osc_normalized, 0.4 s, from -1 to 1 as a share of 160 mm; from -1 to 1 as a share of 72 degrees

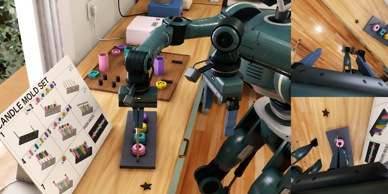R 522 103 129, -1 -2 -100, 96 -28 0, 3. L 381 336 284, 0 0 -100, 0 -100 0, 110. Base. Camera 733 1017 786, -21 -83 -51, -97 24 0

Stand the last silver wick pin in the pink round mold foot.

[-0.001, 0.000, -0.045, 0.000, 0.000, 0.000, 1.00, 0.000, 0.000, 0.000, 0.000, 0.000, 0.000, -1.00, 0.000, 0.000, 0.000]
